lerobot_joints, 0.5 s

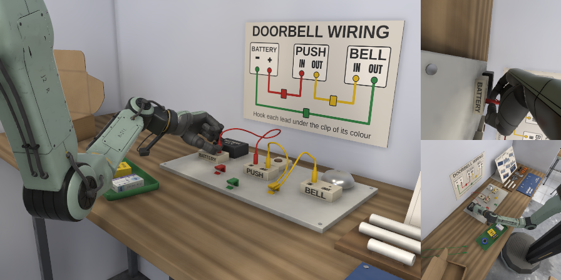R joints -30 8 99 -56 -61 -5, 661 109 49, 44 -73 -52, 89 42 15, 0, tips 19 42 128, 24 69 130, 8 53 77, -13 52 67. Torso joints 641. Camera -110 -547 377, 71 65 -29, 67 -74 0
{"j1.pos": -29.8, "j2.pos": 7.7, "j3.pos": 98.7, "j4.pos": -56.3, "j5.pos": -60.6, "j6.pos": -4.7, "grip.pos": 0, "thumb_x.pos": 19.3, "thumb_y.pos": 42.3, "thumb_z.pos": 128.0, "index_x.pos": 24.5, "index_y.pos": 69.3, "index_z.pos": 130.2, "middle_x.pos": 8.1, "middle_y.pos": 52.7, "middle_z.pos": 76.7, "ring_x.pos": -13.3, "ring_y.pos": 51.6, "ring_z.pos": 67.1, "t1.pos": 640.6}

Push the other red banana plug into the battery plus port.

{"j1.pos": -29.7, "j2.pos": 7.6, "j3.pos": 98.7, "j4.pos": -56.3, "j5.pos": -60.5, "j6.pos": -4.8, "grip.pos": 12, "thumb_x.pos": 21.2, "thumb_y.pos": 33.8, "thumb_z.pos": 128.5, "index_x.pos": 22.9, "index_y.pos": 79.5, "index_z.pos": 129.6, "middle_x.pos": 8.1, "middle_y.pos": 51.6, "middle_z.pos": 85.8, "ring_x.pos": -13.3, "ring_y.pos": 50.0, "ring_z.pos": 74.9, "t1.pos": 640.9}
